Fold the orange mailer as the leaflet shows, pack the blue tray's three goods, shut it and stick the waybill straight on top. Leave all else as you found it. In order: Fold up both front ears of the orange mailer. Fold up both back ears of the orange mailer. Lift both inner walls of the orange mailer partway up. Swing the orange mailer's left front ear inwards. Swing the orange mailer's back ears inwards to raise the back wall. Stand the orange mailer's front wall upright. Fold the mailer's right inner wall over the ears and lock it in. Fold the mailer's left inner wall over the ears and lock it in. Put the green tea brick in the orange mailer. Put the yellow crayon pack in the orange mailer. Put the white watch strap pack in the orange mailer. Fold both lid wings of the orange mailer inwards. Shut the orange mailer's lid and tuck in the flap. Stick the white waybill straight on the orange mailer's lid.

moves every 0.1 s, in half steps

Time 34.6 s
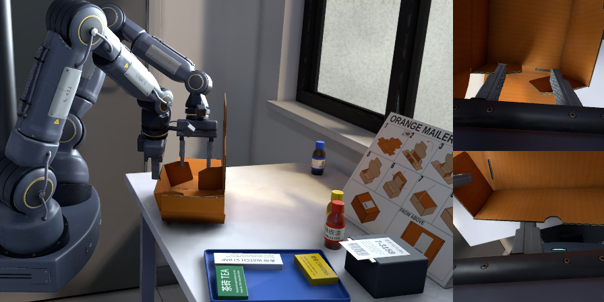C516 R461620581499597526503526403000e430519510 L485617599501597474400499493062e419524635

R522496501
R508498499
hold
hold
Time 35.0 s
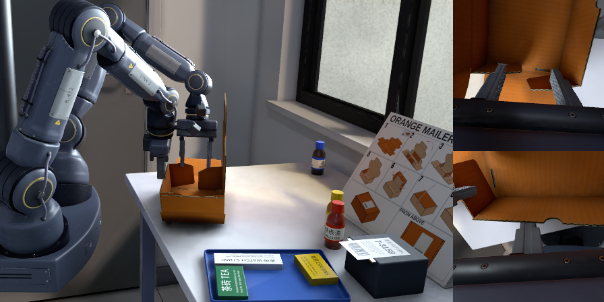C516 R464620581499597526503526403000e431519511 L485617599501597474400499493062e419524635

L490510497499502520507
L489506498499504530508
L489506500499512526500
L488510502500520513509
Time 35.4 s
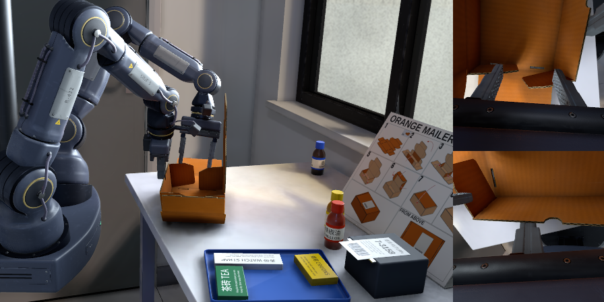C516 R464620581499597526503526403000e431519511 L485616599489596474401488498071e423526635

L491514505500524506500
L494514507500524504496
L495518504499518496500
R499494496 L496520500500508487495
